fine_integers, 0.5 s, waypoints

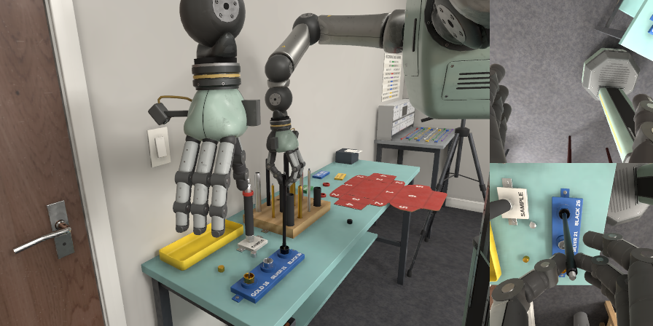R 432 -85 233, -6 1 -100, -98 21 6, 4, tips 0 -13 145, 23 21 146, 0 9 145, -23 21 146. L 407 420 367, 0 0 -100, 0 -100 0, 126, tips 0 76 145, 23 -74 147, 0 -74 147, -23 -74 147. Base. Camera 241 795 524, 32 -91 -26, -95 -32 -4
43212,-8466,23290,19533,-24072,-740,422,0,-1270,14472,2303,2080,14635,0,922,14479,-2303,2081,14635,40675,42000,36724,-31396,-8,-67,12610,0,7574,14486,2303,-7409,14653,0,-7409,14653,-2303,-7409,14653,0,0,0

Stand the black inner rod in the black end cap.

43360,-8495,22101,19552,-24083,-700,0,0,374,13717,2303,2171,14590,0,-1005,13541,-2303,2173,14590,40646,41948,36719,-31415,-10,14,12610,0,7576,14485,2303,-7410,14652,0,-7410,14652,-2303,-7410,14652,7,46,0
